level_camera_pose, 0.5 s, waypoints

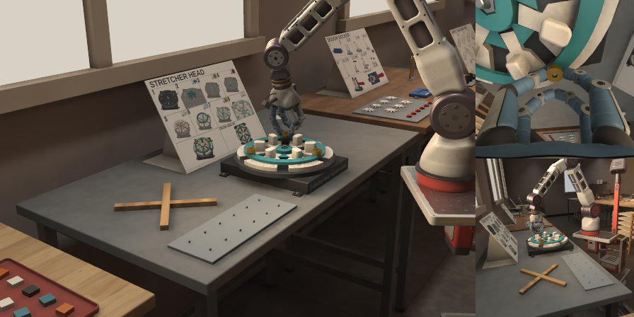R 152 491 1620, 17 97 17, -70 0 72, 20, tips 17 -18 146, 18 19 146, -18 5 141, -18 -5 141. Base. Camera 584, -1 34 94, 100 2 0
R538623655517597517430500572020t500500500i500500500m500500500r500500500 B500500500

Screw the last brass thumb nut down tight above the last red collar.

R539623654519597513447500585005t501525487i500465481m500480488r500521488
